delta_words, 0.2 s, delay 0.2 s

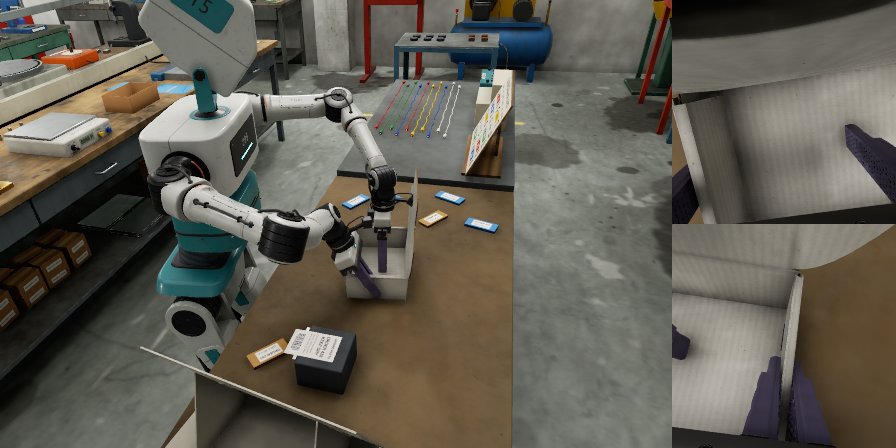R 61 871 1015, 47 88 -6, -12 0 -99, 8. L 97 887 1196, 0 100 -2, -13 -2 -99, 128. Base. Camera 1700, -3 54 84, 100 5 0

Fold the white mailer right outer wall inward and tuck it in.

R right 1 down 3 away 2 tipaway 0 open 4 L up 22 away 3 tipaway 2 open 1 B500500500
